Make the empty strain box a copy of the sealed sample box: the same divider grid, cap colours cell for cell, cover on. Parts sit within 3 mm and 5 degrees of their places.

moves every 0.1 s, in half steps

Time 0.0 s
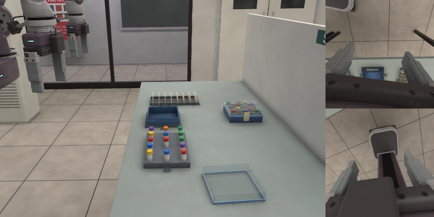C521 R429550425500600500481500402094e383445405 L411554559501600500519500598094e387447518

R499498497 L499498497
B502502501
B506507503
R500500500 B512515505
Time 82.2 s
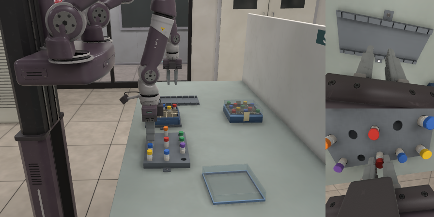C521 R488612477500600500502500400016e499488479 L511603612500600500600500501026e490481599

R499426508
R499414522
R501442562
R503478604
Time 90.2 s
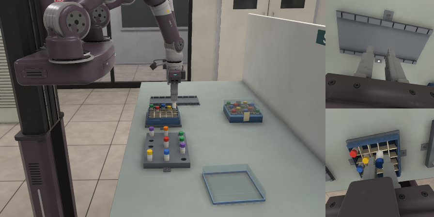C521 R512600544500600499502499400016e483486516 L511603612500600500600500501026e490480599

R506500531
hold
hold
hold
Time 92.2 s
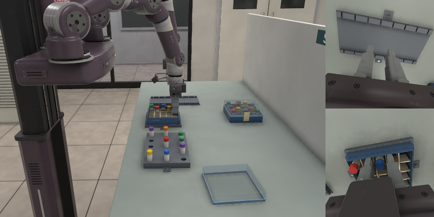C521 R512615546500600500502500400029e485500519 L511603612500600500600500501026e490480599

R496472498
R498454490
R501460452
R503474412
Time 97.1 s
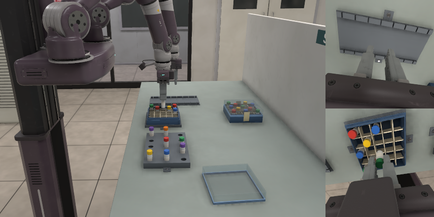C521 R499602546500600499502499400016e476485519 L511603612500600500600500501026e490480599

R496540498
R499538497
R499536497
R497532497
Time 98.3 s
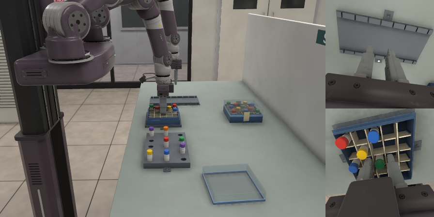C521 R499615546499600500502500400031e479496522 L511603612500600500600500501026e490481599

R499474497
R498454490
R500458454
R502474416
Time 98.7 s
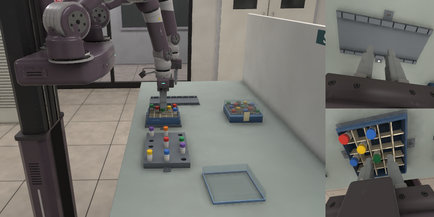C521 R500609542500600501502501400029e479489519 L511603612500600499600500501026e490480599

R502488390
R503496379498500499500
R502500376
R502500376
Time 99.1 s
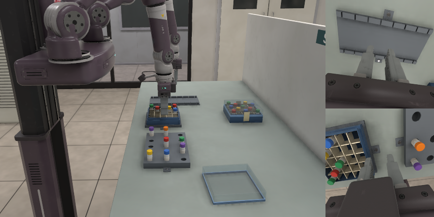C521 R501607518500600501502501400029e485483506 L511603612500600500600500501026e490480599

R502500376e540488428 Le501502498
R502500376e550490426 Le498502499
R502500376e549494419 Le498502499
R502502381e537500409
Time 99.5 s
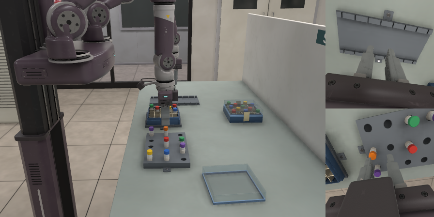C521 R501607492500600500502500400029e495481489 L511603612500600500600500501026e490481599

R500516404e527516418
R501530433
R500536465
R498536488
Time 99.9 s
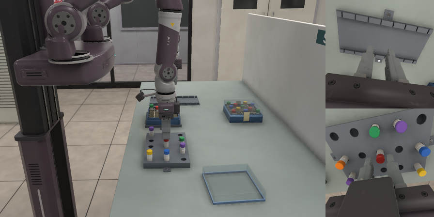C521 R502613477500600501502501400029e500486477 L511603612500600500600500501026e489481599

R498522499
hold
R498500499
hold
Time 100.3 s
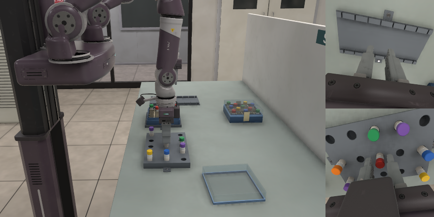C521 R502616477500600500502500400029e501489477 L511603612500600500600500501026e490481599

R499500497500502500471
R499498497
hold
hold
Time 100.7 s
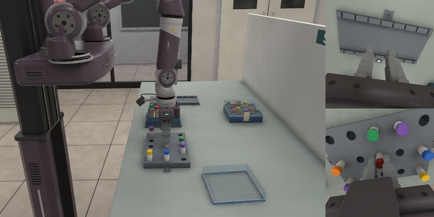C521 R502616477500600500501500400016e501489477 L511603612500600500600500501026e490481599

R498496499
R498476499
R498450499
R497424507
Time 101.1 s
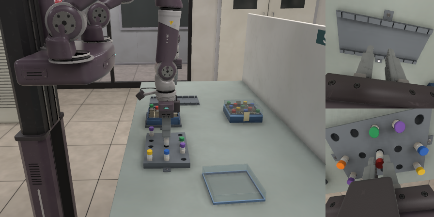C521 R502610477500600500501500400016e499484477 L511603612500600500600500501026e490481599

R499414523
R503442564
R505480605
R509500624500498500500
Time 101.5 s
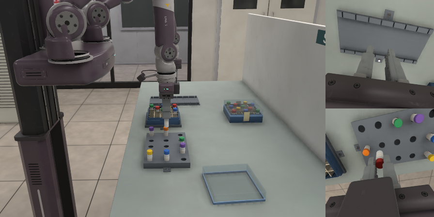C521 R503599493500600499501499400016e491473487 L511603612500600500600500501026e490481599

R511502629
R507504630
R503504628
R505504624
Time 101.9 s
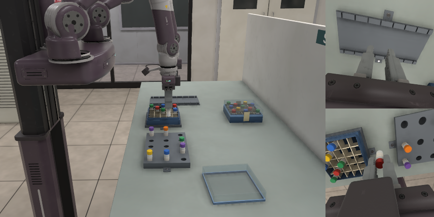C521 R505600521500600499502499400016e486477505 L511603612500600500600500501026e490481599

R505502620
R503502597
R503502569
R502500536
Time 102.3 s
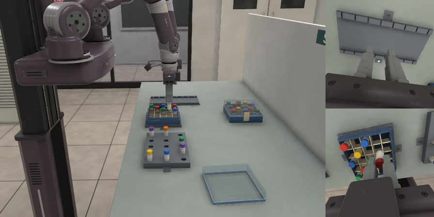C521 R506601540500600499502499400016e481482515 L511603612500600500600500501026e490481599

hold
hold
hold
hold
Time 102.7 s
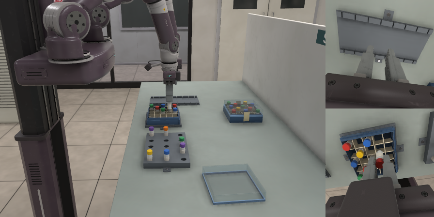C521 R506600540500600500502500400016e481483516 L511603612500600500600500501026e490481599

hold
R496516498
R497534497
R499540497
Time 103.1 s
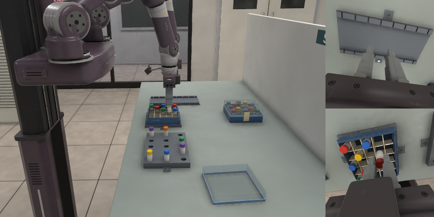C521 R506605540500600500502500400016e482486517 L511603612500600500600500501026e490481599

R499538497
R497536497
R496534498
R498526499
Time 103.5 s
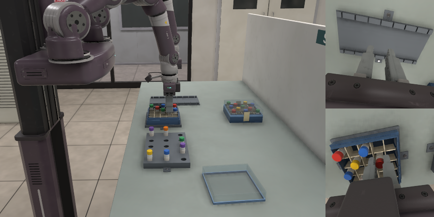C521 R506614540500600500502500400016e484493518 L511603612500600500600500501026e490481599

R498518499
R499508497
hold
R499502497
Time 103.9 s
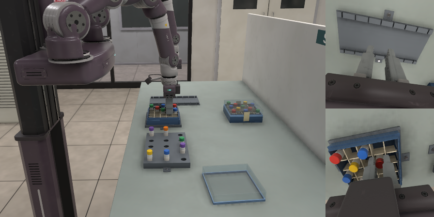C521 R506615540500600500502500400016e484495519 L511603612500600500600500501026e490481599

hold
R499502497500500500515
R499502497500500500513
hold
hold
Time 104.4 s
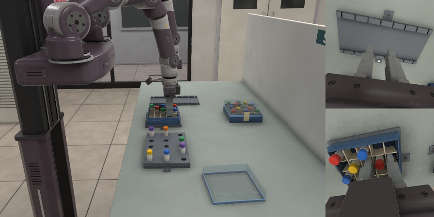C521 R506616540500600500502500400029e484496519 L511603612500600500600500501026e490481599

R496492498
R496472498
R498454490
R497460451
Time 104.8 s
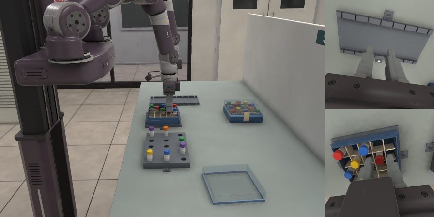C521 R506610539500600500502500400029e483491517 L511603612500600500600500501026e490481599

R496476409
R494490384
R492496374
R492500374
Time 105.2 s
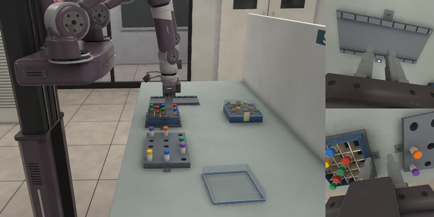C521 R505607520500600500502500400029e488483505 L511603612500600500600500501026e490481599

R491500376
R492500374
R492500372
R492500372e536496402 Le498502499
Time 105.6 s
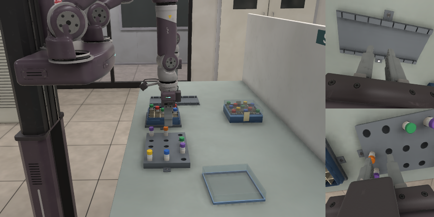C521 R504607494500600500502500400029e495481488 L511603612500600499600500501026e490481599

R492500374e528498396
R496498374e512500387
R494500378e503502392
R493516401
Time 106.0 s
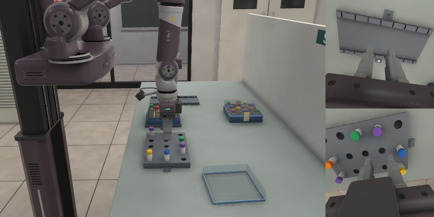C521 R503607464500600501502501400029e499481464 L511603612500600500600500501026e489481599

R494530430
R496538463
R498538488
R498524499
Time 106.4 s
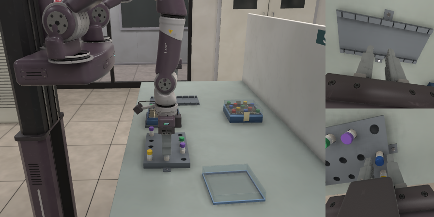C521 R502615455500600501502501400029e501488455 L511603612500600500600500501026e489481599

R498506499
hold
hold
R498500499500500500471
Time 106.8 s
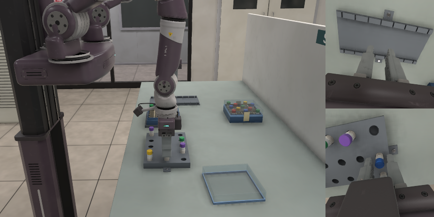C521 R502616455500600500502500400029e502489455 L511603612500600500600500501026e489481599

hold
hold
hold
R498494499
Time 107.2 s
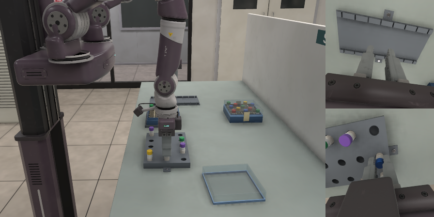C521 R502616455500600500502500400016e502489455 L511603612500600500600500501026e489481599

R498476499
R498452499
R498428506
R494416519
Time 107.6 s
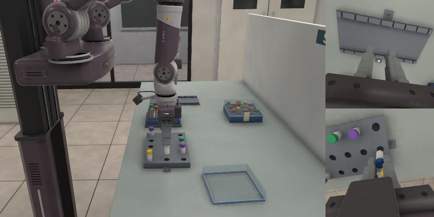C521 R502604456500600500502500400016e498480456 L511603612500600500600500501026e489481599

R488442558
R481476599
R479496619e497496608 Le498502499
R478502621e491502612
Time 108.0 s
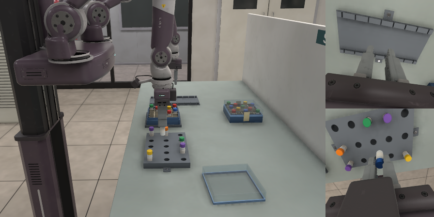C521 R498599477500600499502499400016e494472473 L511603612500600500600500501026e489481599

R476502620e479504609
R475502618e470504605
R475502618e462506597
R477502619e449510587 Le506500502
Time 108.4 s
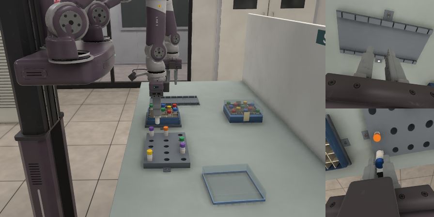C521 R493600502500600500502500400016e488473497 L511603612500600500600500501026e489481599

R479502619e446510579
R480500622
R478500621
R476502614
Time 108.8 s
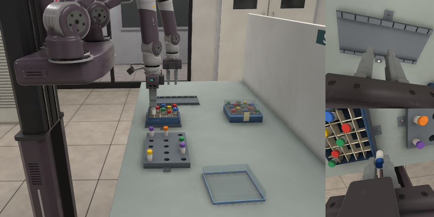C521 R489601528500600499502499400016e477476513 L511603612500600500600500501026e490481599

R480502592
R484500563
R491498531
R496500509
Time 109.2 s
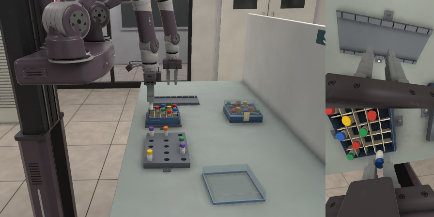C521 R486601540500600500502500400016e471478520 L511603612500600500600500501026e490481599

R498500499
hold
R498500499
R498516499
